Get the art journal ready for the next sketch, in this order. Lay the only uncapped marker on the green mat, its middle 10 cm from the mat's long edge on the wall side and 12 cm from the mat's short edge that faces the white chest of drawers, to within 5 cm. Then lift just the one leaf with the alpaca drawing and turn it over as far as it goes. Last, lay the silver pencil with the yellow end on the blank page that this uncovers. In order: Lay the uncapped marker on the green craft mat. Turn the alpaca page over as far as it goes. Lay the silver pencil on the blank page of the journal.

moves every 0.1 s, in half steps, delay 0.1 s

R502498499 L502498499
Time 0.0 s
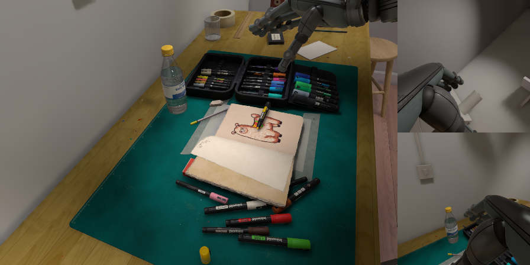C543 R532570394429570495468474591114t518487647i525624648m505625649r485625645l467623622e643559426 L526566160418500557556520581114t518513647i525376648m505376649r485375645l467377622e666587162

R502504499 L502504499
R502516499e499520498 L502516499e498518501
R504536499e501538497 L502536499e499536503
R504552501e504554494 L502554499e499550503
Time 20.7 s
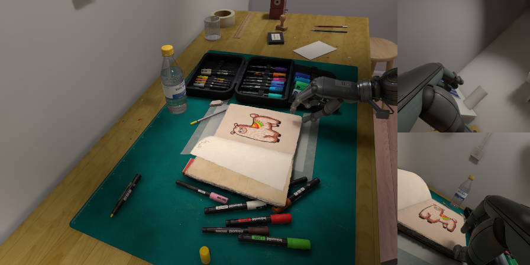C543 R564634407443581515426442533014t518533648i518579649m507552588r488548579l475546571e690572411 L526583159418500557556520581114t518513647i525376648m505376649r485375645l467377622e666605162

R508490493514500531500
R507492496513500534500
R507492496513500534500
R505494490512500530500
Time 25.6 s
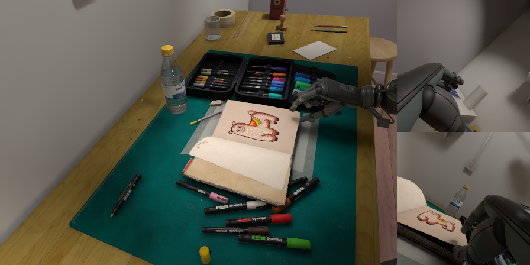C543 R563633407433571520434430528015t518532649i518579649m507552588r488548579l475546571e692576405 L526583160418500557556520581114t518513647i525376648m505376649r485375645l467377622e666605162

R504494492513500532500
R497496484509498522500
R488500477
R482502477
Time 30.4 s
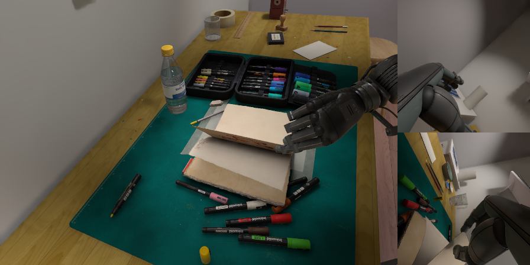C543 R537609353428565524445469422016t518532648i518580650m507552588r488548579l475546571e663597397 L526583159418500557556520581114t518513647i525376648m505376649r485375645l467377622e666605162

Rt500464499i500531499
Rt501475497i501522497
Rt500485496i501514496
hold
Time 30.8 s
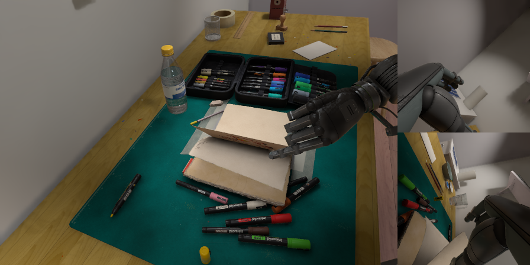C543 R537609353428565524445469422072t518494649i517617650m507552588r488548579l475546571e663597397 L526583159418500557556520581114t518513647i525376648m505376649r485375645l467377622e666605162

hold
hold
R499478504492510503500t500507501i500499500
R496458512486520502500t500511501i500496500
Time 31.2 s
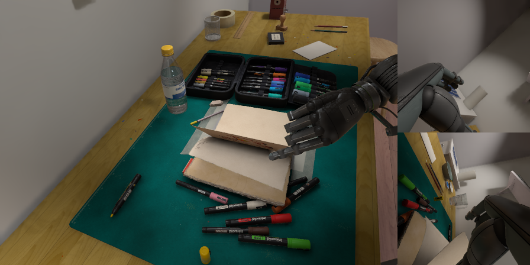C543 R537609353428565524445469422080t518487647i518619649m507552588r488548579l475546571e663597397 L526583159418500557556520581114t518513647i525376648m505376649r485375645l467377622e666605162

R489448525480530504500t500513501i500493500
R485454537477534506500t500511500i500495498
R478470549475538508500t500510500i500496498
R474484561475538508500t500510500i500496499
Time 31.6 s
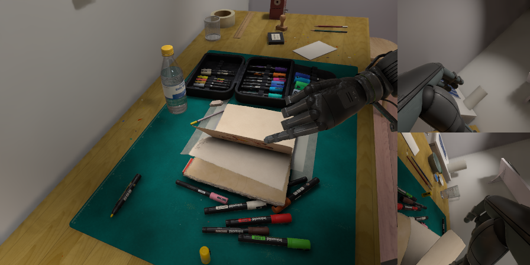C543 R535601357431567528435460435061t518501648i518610650m507552588r488548579l475546571e660597399 L526583159418500557556520581114t518513647i525376648m505376649r485375645l467377622e666605162

R470494569475540508500t500510495i500493500
R469498571477540508500t500511487i500490496
R469502571477540508500t501510484i500489490
R467502572475538508500t501506487i500490485
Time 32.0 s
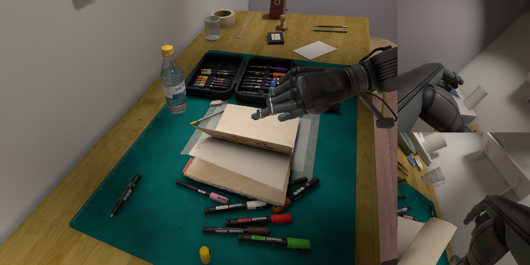C543 R530600368435569532425448460043t518516643i518601648m507552588r488548579l475546571e657595404 L526583160418500557556520581114t518513647i525376648m505376649r485375645l467377622e666605162

R467502572475538506500t501506492i501491485
R467502574475540506500t501508496i501491490
R469502573477540506500t501510498i502491496
R469504571477540508500t501508499i501490499
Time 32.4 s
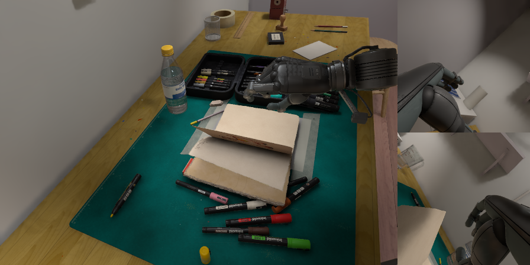C543 R524600381441572535420441487027t520525629i519587630m507552588r488548579l475546571e651592409 L526583160418500557556520581114t518513647i525376648m505376649r485375645l467377622e666605162

R466508570477538506500i501495500
R466514568474538504500t500503500i500495500
R463524567472538503500t500503500i500499500
R461532561469536502500t499497499i500497499m500500499r500500499l500500499
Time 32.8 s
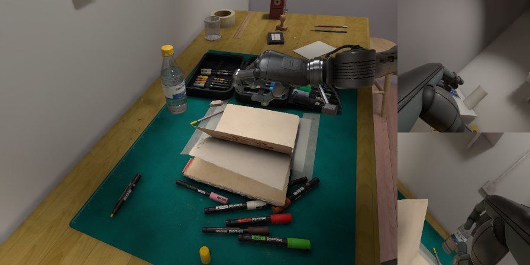C543 R519602394447576536422439515014t520533628i521579630m507552588r488548579l475546571e643590412 L526583160418500557556520581114t518513647i525376648m505376649r485375645l467377622e666605162

R459544556468534500500t500497500i500498500m500501500r500501500l499500500
R460552551468532498500t500501500i500497500m500500501l500500501
R459558549467530496500m500500501r500500501l500500501
R459560549465530497500t500504500
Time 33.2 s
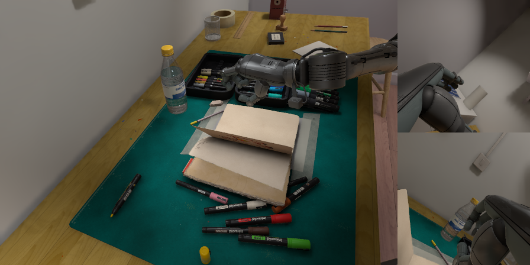C543 R511610404453583531429444543014t520532628i521576630m507552588r488548578l474546571e633590414 L526583160418500557556520581114t518513647i525376648m505376649r485375645l467377622e666605162

R459560549465528497500t500501499i500498499m500500499r500500499l500500499
R459558549465528497500t501503499i501496498m500500497r500500497l500501498
R459558549465528497500t500501500i500499500m500501500r499500500l501500500
R459558547465530497500i500499500m500500501r500500501
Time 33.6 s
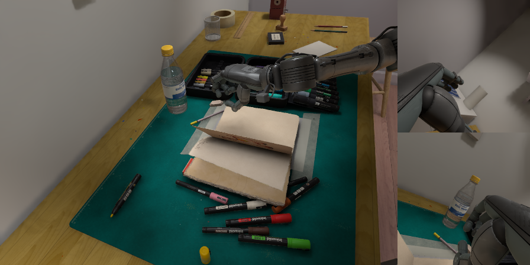C543 R504621412460590520437458566009t520536627i521574629m507552587r488548578l474547570e624589414 L526583160418500557556520581114t518513647i525376648m505376649r485375645l467377622e666605162

R462556544466528499500t500500501i499502501l500500501
R465550541470526497500
R473540534476520497500
R481528525483516499500
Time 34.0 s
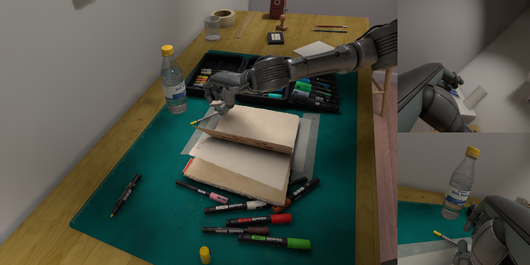C543 R497632420464593506450475583009t520537628i521575629m508552588r488548579l474547571e615587414 L526583160418500557556520581114t518513647i525376648m505376649r485375645l467377622e666605162

R490514514
R497504505496504499500
hold
R502496499500500500500
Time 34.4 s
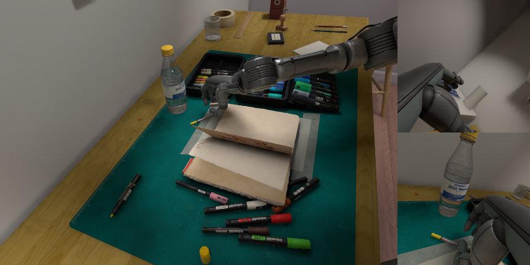C543 R494637423464593501456482588009t520537628i521575630m508552588r488548579l474547571e611587414 L526583160418500557556520581114t518513647i525376648m505376649r485375645l467377622e666605162

hold
R500498500500500500500
R496506501497500492500
R492514503492500484500
R487522504489500478500
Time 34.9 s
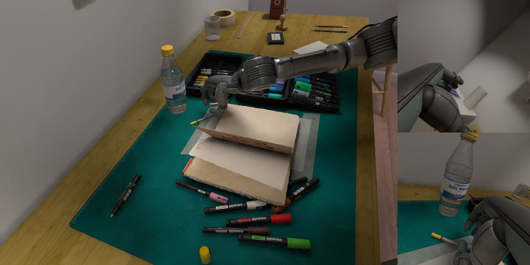C543 R494637424466594501456483588009t520537628i521575630m508552588r488548579l474547571e610586414 L526583160418500557556520581114t518513647i525376648m505376649r485375645l467377622e666605162

R487528504489498478500
R491536503492500484500
R499540503497500491500
R502534499499500496500
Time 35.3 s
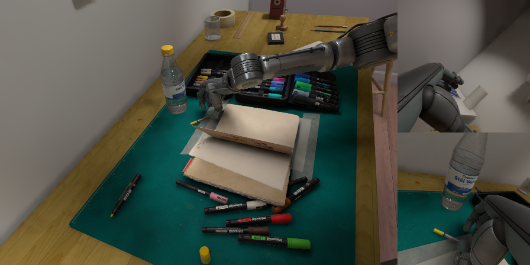C543 R491642424478597494454495589009t521537628i521575630m508552588r488548579l474547571e602585412 L525583160418500557556520581114t518513647i525376648m505376649r485375645l467377622e666605162

R504522499
R502508499
R502504499
hold
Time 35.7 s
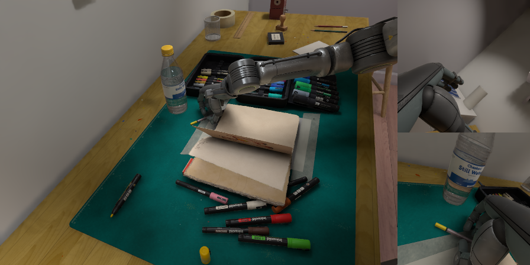C543 R492647424480598494454496589008t521537627i521575630m508552588r488548579l474547571e602587410 L526583160418500557556520581114t518513647i525376648m505376649r485375645l467377622e667605162

hold
R502502499t500501501i500498500
R502500499t500504501i500495500
hold
R502500499503502501500i500495500
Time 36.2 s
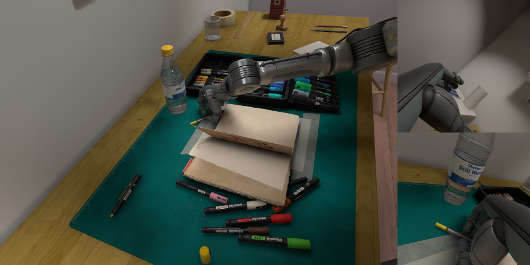C543 R492647424480598494454496589005t520539628i521572630m508551588r488548579l474547571e601587410 L526583159418500557556520581114t518513647i525376648m505376649r485375645l467377622e666605162

Rt500502500i501495500
Rt500502500i501495500
Rt500502501i501495500
Rt500503501i500495500
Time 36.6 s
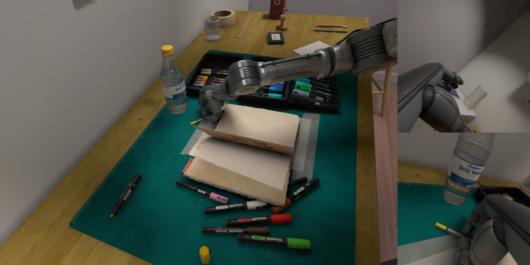C543 R492647424479598495454495589000t521542627i522566630m508551588r488548579l474547571e601587410 L526583160418500557556520581114t518513647i525376648m505376649r485375645l467377622e666605162

Rt500503501i500495500
R501500502500498500500t500501500i500499499
R498498501500496500500t500501499i500498498r500500499
R494496500498492501500t500503498i501496497m500500497r500500497l501500497
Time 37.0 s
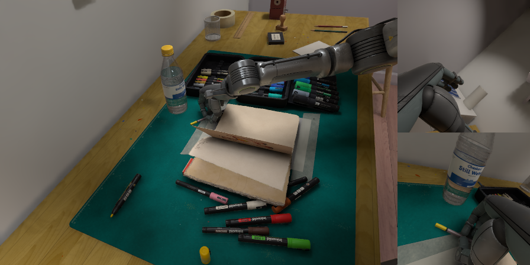C543 R491647424479598495454495589000t521543628i522564630m508551588r488548579l474547571e601587410 L526583160418500557556520581114t518513647i525376648m505376649r485375645l467377622e666605162

R489494499498490501500m500500496r500500496
R487492500500486500500l501500497
R487490498500486500500t501504498i501496498m500500496r500500497l500500497
R489486497500486500500t500503499i500497499m500500496r500500497
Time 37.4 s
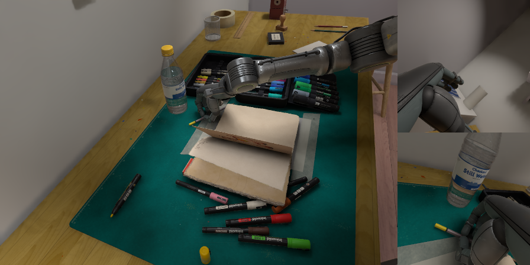C543 R489647424480598493448496585000t521544628i523563630m508552584r489548575l475547568e601586411 L526583160418500557556520581114t518513647i525376648m505376649r485375645l467377622e666605162

R491478499503490501500m500500496r500500497l500501497
R497468499506494504500t500502499m500501497r499501498
R504458499509498508500m500501499
R510450499512502511500r499502499
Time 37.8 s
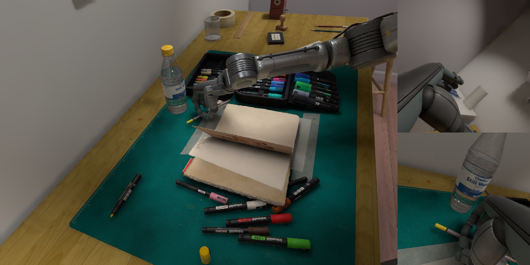C543 R488643424479598493443494582000t521544628i522563630m508552579r488548571l474548564e600584412 L526583160418500557556520581114t518513647i525376648m505376649r485375645l467377622e667605162

R513446500514506510500
R513452500514508510500
R508466499t501504499m500500499r500500499
R506484498505502503500t501504498i501496498m500500498r500501498l500501498
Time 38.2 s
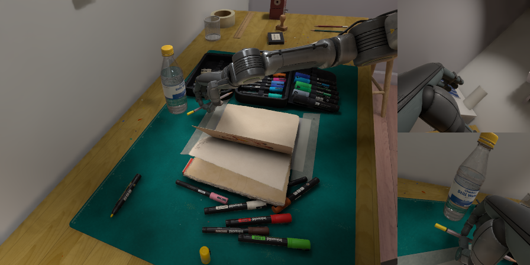C543 R489634425473596502447483583000t521544628i522563630m508553579r488550571l474548564e604584414 L526583160418500557556520581114t518513647i525376648m505376649r485375645l467377622e667605162

Rm500500497r500501497
Rt500502499i500497498m500500499r500501499
Rm500500501r500500501l501500501
hold
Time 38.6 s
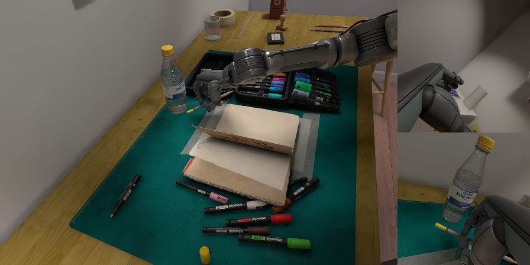C543 R489633424473596503447482583000t521544628i522563630m508553577r488550569l474549562e604584414 L526583160418500557556520581114t518513647i525376648m505376649r485375645l467377622e666605162

Rm500500502
R502496499
hold
R501496497
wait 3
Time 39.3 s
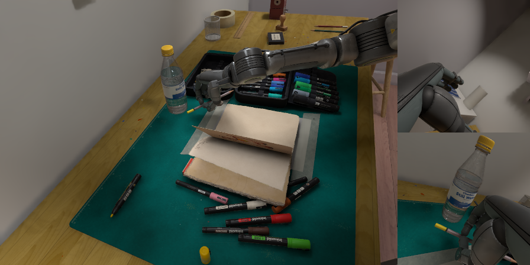C543 R489633424473596503447482583000t521544628i522563630m508552579r488550570l474549564e604584414 L526583160418500557556520581114t518513647i525376648m505376649r485375645l467377622e666605162

R523496486500504500500
R546494472500510500500
R572492457497516499500
R587492446497518499500t500503498i501497498
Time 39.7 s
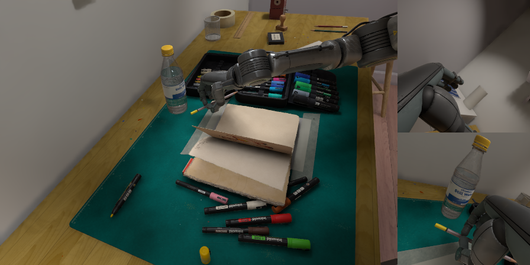C543 R494633421473596504450482585000t521544628i522563630m508552579r488550570l474549564e607585414 L525583160418500557556520581114t518513647i525376648m505376649r485375645l467377622e666605162

R600494438497520499500t500504498i501496498m500500499r500500499
R603496435497520497500m500501498r500500498l500500499
R600508438492520496500t501505498i501495497m500501497r500501497l500501498
R591524445488518496500m500501497l500501498
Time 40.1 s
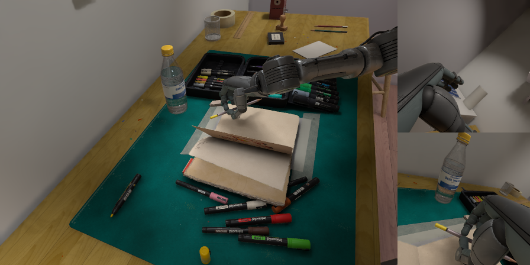C543 R511632411474596506460484590000t521544628i523563630m508553578r488550569l474549563e617590411 L526583160418500557556520581114t518513647i525376648m505376649r485375645l467377622e667605162

R567544459485512494500t501506498i501494497
R542552474485506492500l500500499
R522546489487502494500t500506497m500500499r500500499
R509530495t500504498i500496497
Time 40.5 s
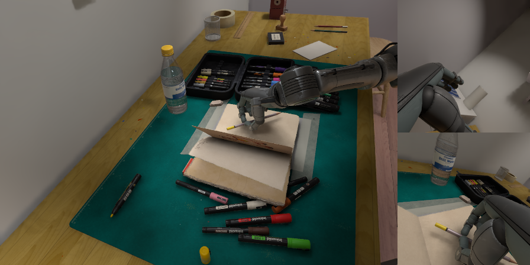C543 R522639404478597500467493594000t521544628i523563630m508554575r488551567l474550561e625596406 L526583160418500557556520581114t518513647i525376648m505376649r485375645l467377622e666605162

R504514499495500497500t500503499i500497498m500499501r500500501l501500501
Rm500499503r500499502l501499502
Rr500499503
Rm500500503l501499502
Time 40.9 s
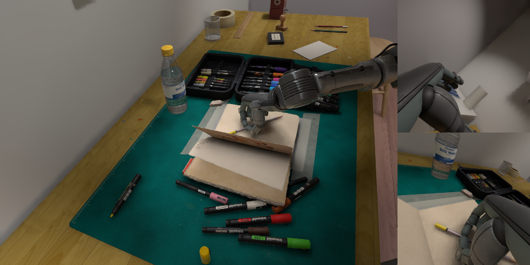C543 R523642403479598497467496594000t521544628i522563630m508553577r488550568l474549562e626596406 L526583160418500557556520581114t518513647i525376648m505376649r485375645l467377622e666605162

hold
Rt500502499i500498499
Rt500501500i500499500m500500499
R502498499503500501500t500499500i500501500r500500499l500500499
hold
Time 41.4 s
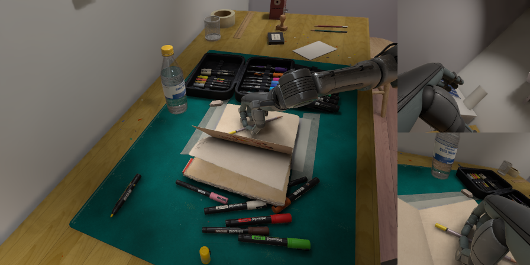C543 R523642403479598497467496594000t521544628i522563630m508553578r488550570l475548564e626596406 L526583160418500557556520581114t518513647i525376648m505376649r485375645l467377622e666605162

R502498499t500499500i500501500
R502490499t500499500i500502500
R504476499t500497500i499503500
R504452501499500504500t500493500i499508500m500500502r500499502l500500502
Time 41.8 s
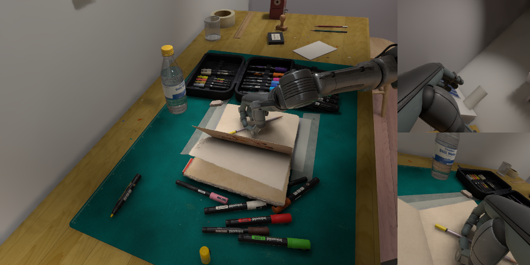C543 R523642403479598498467495594000t521542628i522565630m508553578r488550569l474548563e626596405 L526583160418500557556520581114t518513647i525376648m505376649r485375645l467377622e666605162

R507432502501496508500t500490501i499511499m499501504l501498503
R512428504504492518500t500489500i499512499m499500505r500497504l501497504
R518436504506488525500t499489500i499511500m500500507r500497504l501498504
R523446505508486531500t498489501i498511500m500499506r500498504l500500502
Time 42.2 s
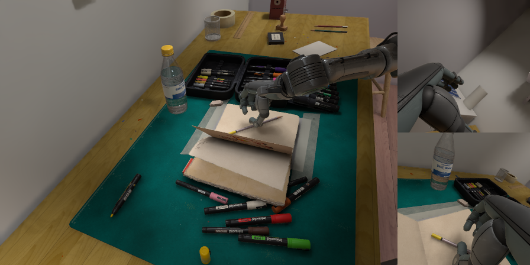C543 R524631404472596498464491593016t520531628i521578629m507553582r489547573l475546566e627592411 L526583160418500557556520581114t518513647i525376648m505376649r485375645l467377622e666605162

R523452505509486533500t499493500m500499505l500500502
R523456505509486535500t499497500r500501502l500500502
R523458505509486535500t500501499
R523456505509486535500r500501502l501501502
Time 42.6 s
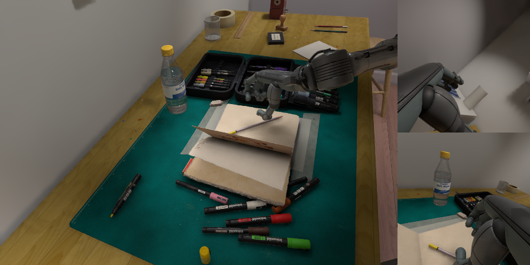C543 R527622405454589500460478589028t519523629i519587630m507552588r489546576l474546569e639587416 L526583160418500557556520581114t518513647i525376648m505376649r485375645l467377622e666605162

R521458506509486533500
R518462504510486530500r500501502l500501501
R516470503508488525500
R511482501
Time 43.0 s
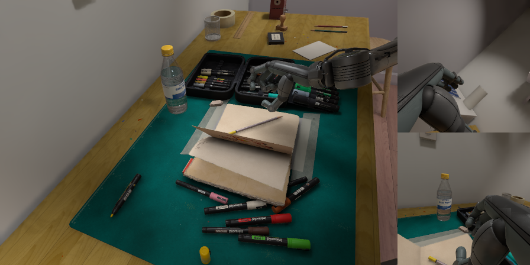C543 R529614406438578501457465583027t519524628i519587630m507552588r489548578l475547571e651582419 L526583160418500557556520581114t518513647i525376648m505376649r485375645l467377622e666605162

R506490500501498508500
hold
hold
hold
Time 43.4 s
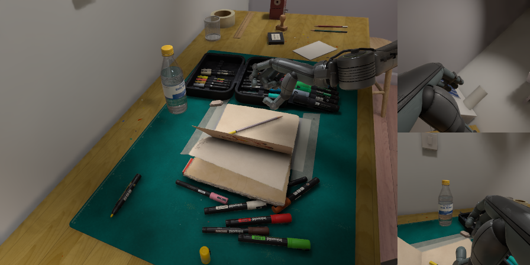C543 R530613406434575500458462582027t519524628i519587630m507552588r489548579l474547571e655581420 L526583160418500557556520581114t518513647i525376648m505376649r485375645l467377622e666605162

hold
hold
hold
hold
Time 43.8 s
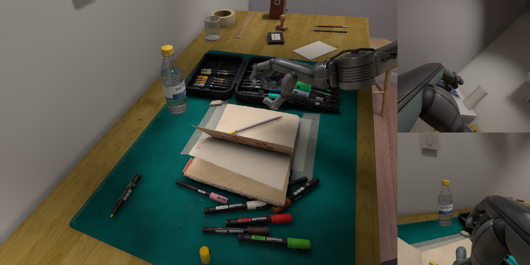C543 R530613406434575500458462582027t519524628i519587630m507552588r489548579l474547571e655581420 L526583160418500557556520581114t518513647i525376648m505376649r485375645l467377622e666605162

hold
hold
hold
hold
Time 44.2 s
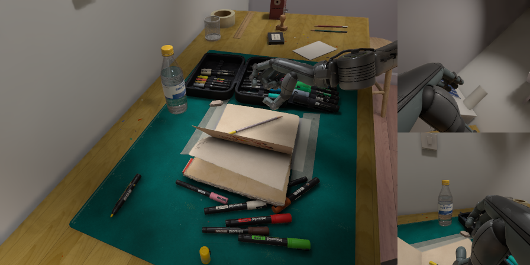C543 R530613406434575500458462582027t519524628i519587630m507552588r489548579l474547571e655581420 L526583160418500557556520581114t518513647i525376648m505376649r485375645l467377622e666605162

done
